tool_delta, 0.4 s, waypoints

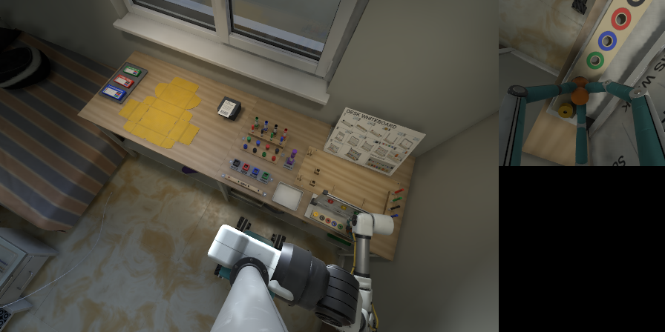R 525 1190 106, 3 100 1, 45 -3 89, 15, tips 0 -15 198, 10 6 198, -14 7 199. Base. Camera 1255, 0 93 36, 100 0 0

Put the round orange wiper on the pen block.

R500500516499500500485t499511497i497500499m512488494 B500501500
